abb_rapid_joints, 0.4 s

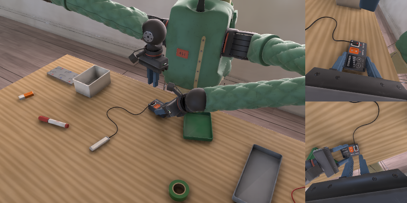R joints 129 39 -106 131 -61 79 -73, 506 -68 986, 1 0 -100, -38 -93 0, 18. L joints 113 44 -115 130 140 -35 122, 515 -20 871, -29 -71 -64, -93 37 0, 55. Torso joints 457. Camera 1246 217 1541, -72 -28 -64, -37 93 1
T_ROB_R: MoveAbsJ [129.2,39.2,-105.9,131.4,-61.5,78.6,-72.7], vmax, fine, tool0;
T_ROB_R: g_MoveTo 18.0;
T_ROB_L: MoveAbsJ [112.9,44.1,-115.5,129.9,139.8,-34.8,121.9], vmax, fine, tool0;
T_ROB_L: g_MoveTo 54.6;
Set_torso [457.2];

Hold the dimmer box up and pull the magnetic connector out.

T_ROB_L: MoveAbsJ [113.9,44.4,-114.1,129.9,140.8,-36.1,122.8], vmax, fine, tool0;
T_ROB_L: g_MoveTo 44.6;
